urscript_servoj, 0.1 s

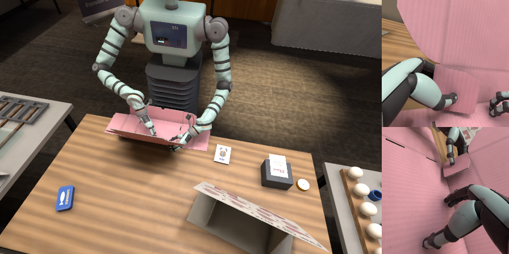R joints 41 32 -60 97 47 -59 41, 442 -30 794, 2 1 -100, 71 70 2, 74, tips 13 -4 104, 17 83 105, 4 82 106. L joints 16 20 -17 82 83 -41 28, 509 101 821, 4 -88 -47, -100 -7 5, 21, tips 13 -26 103, 18 -59 105, 3 -60 105. Torso joints 291. Base. Camera 1068 286 1689, -62 -9 -78, -19 98 4
servoj([0.7076, 0.5643, -1.0528, 1.6925, 0.8283, -1.0353, 0.7146]) # right
rq_move(21) # right
set_thumb([0.013, -0.004, 0.104]) # right
set_index([0.017, 0.083, 0.105]) # right
set_middle([0.004, 0.082, 0.106]) # right
servoj([0.2870, 0.3530, -0.2932, 1.4320, 1.4566, -0.7161, 0.4946]) # left
rq_move(190) # left
set_thumb([0.013, -0.026, 0.103]) # left
set_index([0.018, -0.059, 0.105]) # left
set_middle([0.003, -0.060, 0.105]) # left
set_torso([0.291])
set_base([0.000, 0.000, 0.0000])

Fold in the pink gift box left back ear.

servoj([0.7150, 0.5557, -1.0627, 1.6672, 0.8478, -1.0365, 0.7045]) # right
rq_move(22) # right
set_thumb([0.013, -0.002, 0.104]) # right
set_middle([0.005, 0.085, 0.107]) # right
servoj([0.3066, 0.3564, -0.3031, 1.4112, 1.4858, -0.7426, 0.5038]) # left
rq_move(199) # left
set_thumb([0.013, -0.030, 0.102]) # left
set_index([0.018, -0.053, 0.104]) # left
set_middle([0.003, -0.058, 0.105]) # left
